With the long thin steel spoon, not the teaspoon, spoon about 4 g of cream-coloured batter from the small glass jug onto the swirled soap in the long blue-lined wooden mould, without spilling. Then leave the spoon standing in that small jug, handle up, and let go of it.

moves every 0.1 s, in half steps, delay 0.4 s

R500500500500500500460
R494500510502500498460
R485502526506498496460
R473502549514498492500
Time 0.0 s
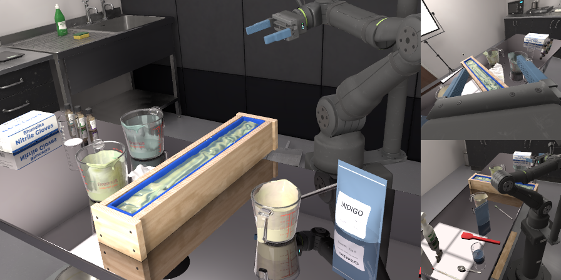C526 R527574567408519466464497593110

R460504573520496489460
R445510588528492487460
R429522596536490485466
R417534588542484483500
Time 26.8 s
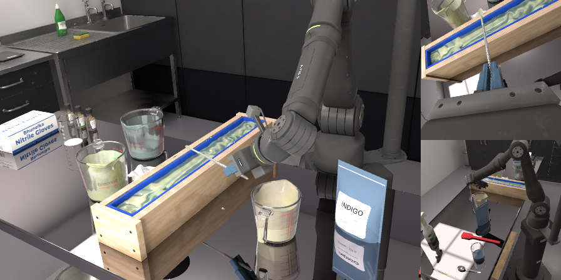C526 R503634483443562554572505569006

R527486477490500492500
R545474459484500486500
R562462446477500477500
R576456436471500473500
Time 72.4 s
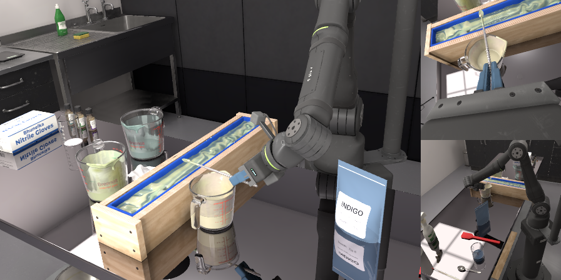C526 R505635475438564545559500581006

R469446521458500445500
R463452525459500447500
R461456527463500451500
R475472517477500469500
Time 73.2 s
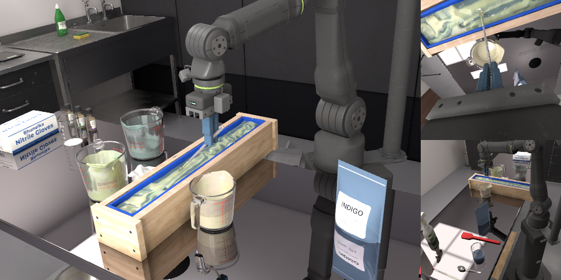C526 R493614486501600499559500581006

R512468488
R533466465
R556476440
R574490422498500498500
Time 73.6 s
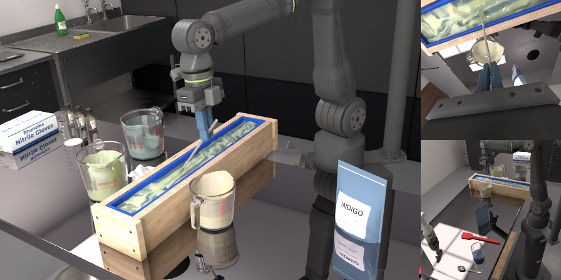C526 R492613486506600495559501581006

R574506420496500496500
R548540445490500486500
R513572480483500477500
R492582502483500477500
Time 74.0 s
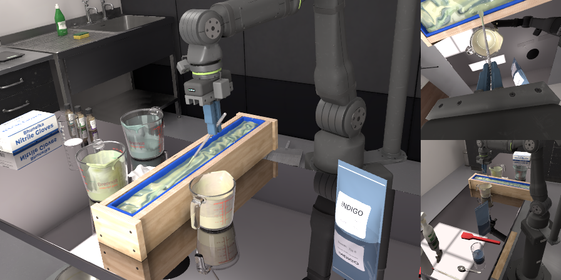C526 R499607479505600496559500581006

R490576508487500482500
R490562506490500488500
R496542504498500498500
R510536494523500531500
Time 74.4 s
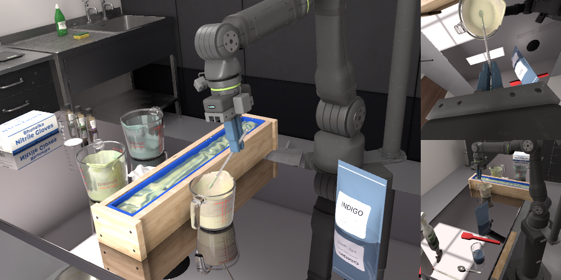C526 R509615468515598489559500581006

R524534485548500563500
R537530473564500586500
R537528471567500592500
R531530473565498592500
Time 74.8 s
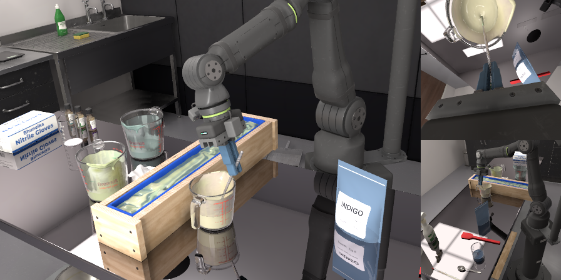C526 R507628469524596483559500581006

R519530483560498582500
R514498486538498555500
R512466488
R508468496
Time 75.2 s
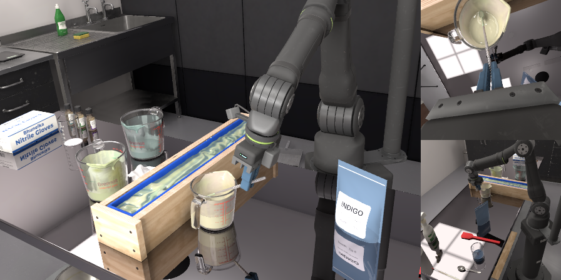C526 R514635465469592525559499580006

hold
hold
R500500500
hold
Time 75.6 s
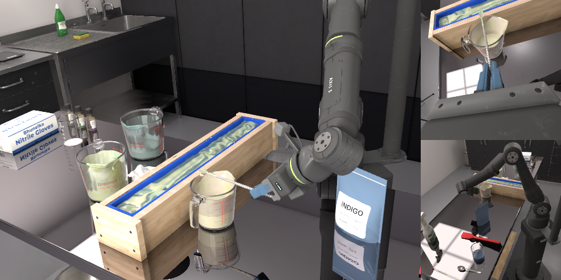C526 R517635462437563546559500581006

hold
hold
hold
hold
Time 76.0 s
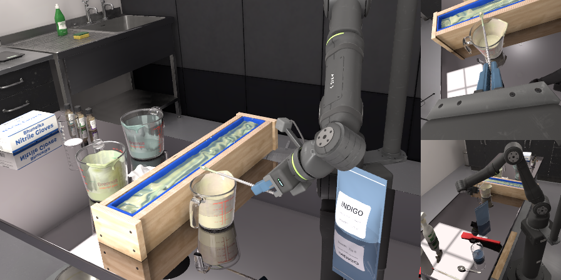C526 R518634461437563546559499581006

hold
hold
hold
hold
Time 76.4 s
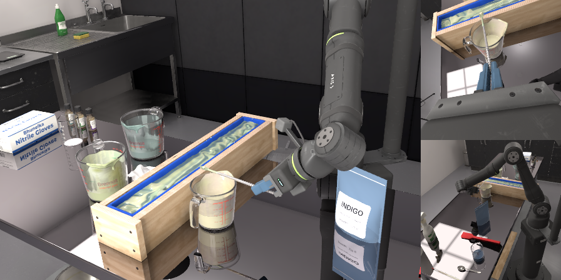C526 R518634461437563546559499581006

hold
hold
hold
hold
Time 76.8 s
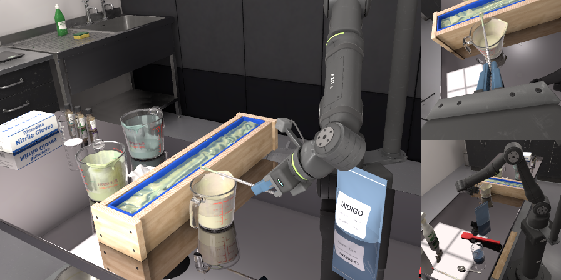C526 R518634461437563546559499581006

hold
R498498504500500502500
R496498510
R485498520502500502500
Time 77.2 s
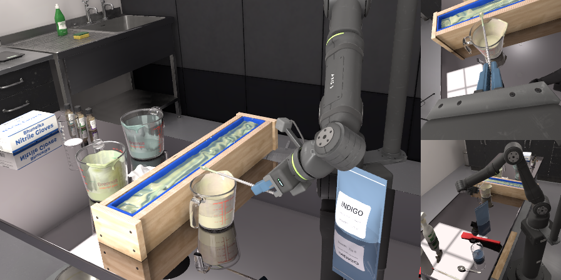C526 R518634461437563546559499581006

R473500529
R463504539
R457504547
R455506549
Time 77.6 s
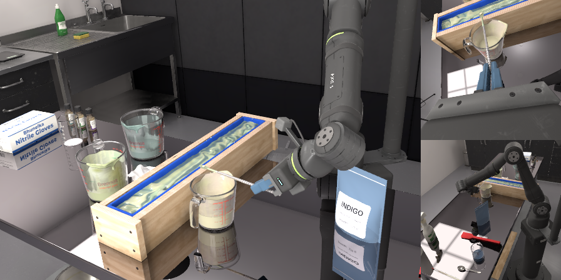C526 R517633463437562546559500581006

R455504547496500498500
R465486535486500484500
R475462525475500467500
R481450517467500453500
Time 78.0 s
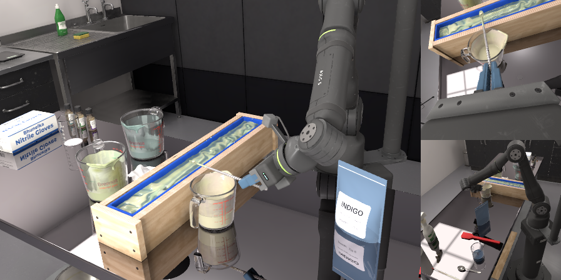C526 R510634470437562547559499581006

R482444515461500447500
R477444517460500445500
R469444523458500443500
R463452525460500445500
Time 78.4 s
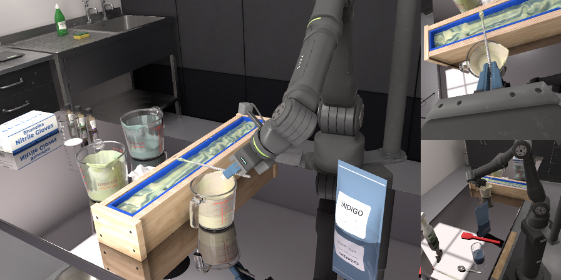C526 R502631478445573540559500581006

R461456527461500451500
R476474515477500471500
hold
R500500500
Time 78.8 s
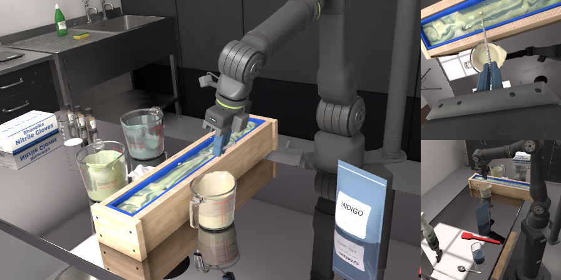C526 R496618483486598510559500581006

R502498500
R504484498
R512468490
R535468467
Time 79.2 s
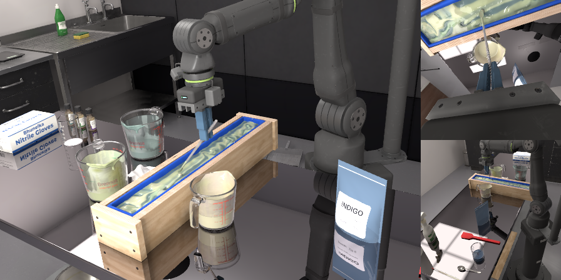C526 R492613486504600496559501581006

R560476440500500498500
R574490424
R578506422498500496500
R552540447490500486500
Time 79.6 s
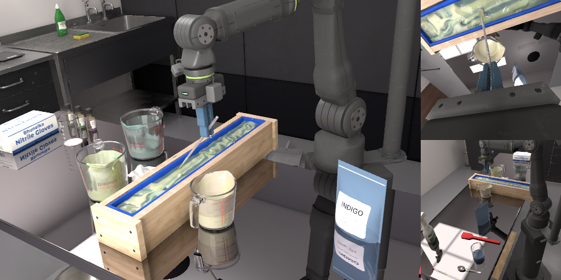C526 R493610485504600496559501581006

R515572480483500477500
R494584500483500477500
R490576508487500482500
R490558508490500488500
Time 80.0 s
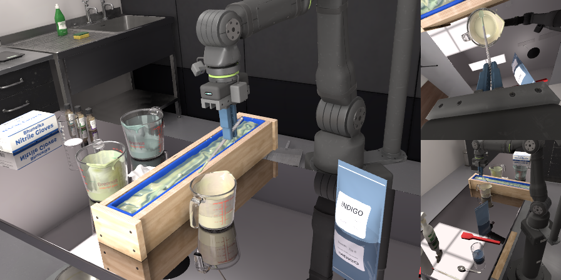C526 R507607470505600496559500581006

R492542506492500492500
R498522502
R502510500504500504500
R514514492527500533500
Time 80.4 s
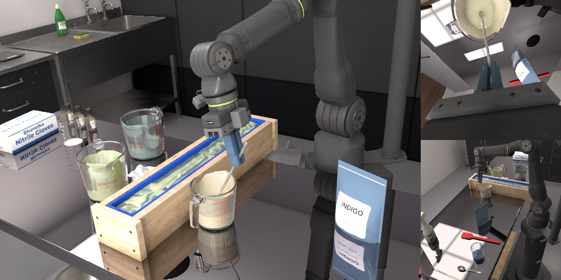C526 R509623468520597486559500581006

R524526485550500565500
R535530475562500586500
R537528471565500590500
R531532473567498592500
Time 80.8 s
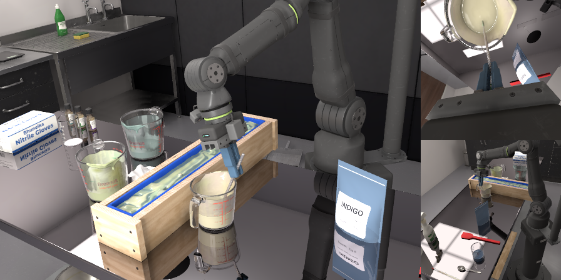C526 R508629469522596484559500581006

R521530481562498586500
R514496486536498555500
R512466490
R506468496
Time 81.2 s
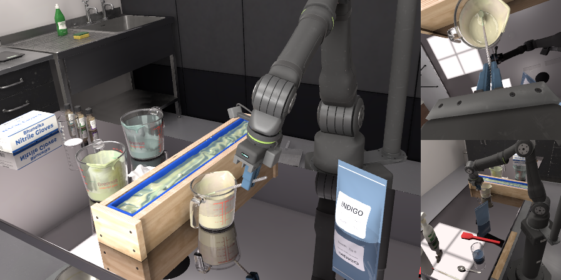C526 R514635465468592525559499580006

hold
hold
hold
hold
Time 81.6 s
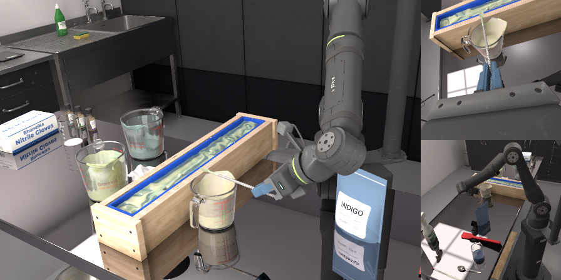C526 R518635462436562546559500581006

R502492500494500492500
R502480498487500482500
R500464500477500469500
R498456500469500457500
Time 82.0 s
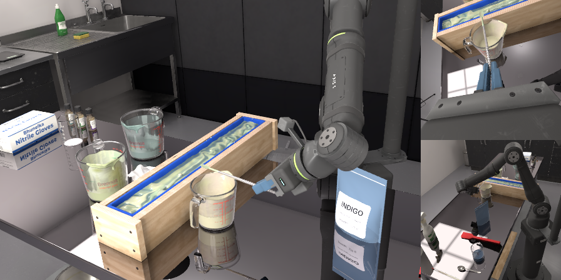C526 R518633461436562546559500581006

R494450506463500451500
R486452510461500449500
R480460515461500449500
R473472517461500447500
